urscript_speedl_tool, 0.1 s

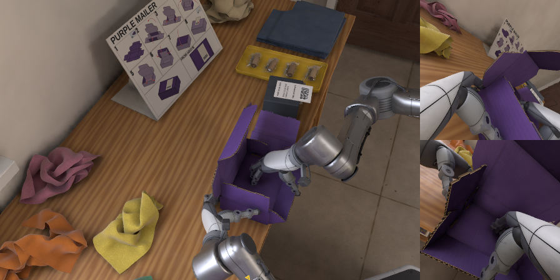R 174 1026 681, 11 99 -6, -88 13 46, 104, tips 9 -10 133, 25 113 135, 6 112 135, -11 113 132. L 65 991 618, 69 29 66, 72 -25 -65, 104, tips 9 11 133, 25 -113 135, 7 -114 135, -11 -114 131. Base. Camera 1832, -1 77 64, 100 1 0

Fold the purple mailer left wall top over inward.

speedl(in_tool([0.000, 0.000, 0.000, 0.00, 0.00, 0.00]), a=5) # right
rq_move(30) # right
set_thumb([0.000, 0.000, 0.000]) # right
set_index([0.000, 0.000, 0.000]) # right
set_middle([0.000, 0.005, 0.010]) # right
set_ring([0.000, 0.000, 0.000]) # right
speedl(in_tool([0.000, 0.000, 0.000, -0.03, 0.01, -0.01]), a=5) # left
rq_move(0) # left
set_thumb([0.000, 0.000, 0.000]) # left
set_index([0.000, 0.000, 0.000]) # left
set_middle([-0.010, 0.002, -0.004]) # left
set_ring([0.000, 0.000, 0.000]) # left
set_base([0.000, 0.000, 0.00])
